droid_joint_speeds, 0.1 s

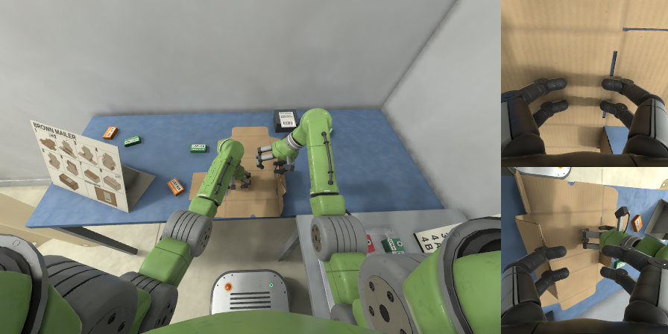R joints 1 -16 84 41 80 -134 -31, 504 -80 175, 1 49 -87, 1 87 49, 46, tips 18 -31 131, 18 31 130, -18 31 131, -18 -31 130. L joints -18 2 53 35 35 -108 -38, 526 54 1, 0 0 -100, 1 100 0, 46, tips 19 30 131, 18 -31 130, -18 -31 131, -18 32 130. Torso joints 740. Base. Head -2 56. Camera 100 -3 775, 56 -2 -83, -3 -100 0

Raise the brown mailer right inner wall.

[-0.41, -0.54, 0.17, 0.42, -0.69, -0.08, 0.25, 0.64, 0.000, 0.000, 0.000, 0.000, 0.000, 0.000, 0.000, 0.000, 0.000, 0.000, 0.000, 0.000, 0.00, 0.00, 0.00, 0.00, 0.00, 0.00, 0.00, 0.58, 0.000, 0.000, 0.000, 0.000, 0.000, 0.000, 0.000, 0.000, 0.000, 0.000, 0.000, 0.000, 0.000, 0.000, 0.000, 0.00, 0.00, 0.00]
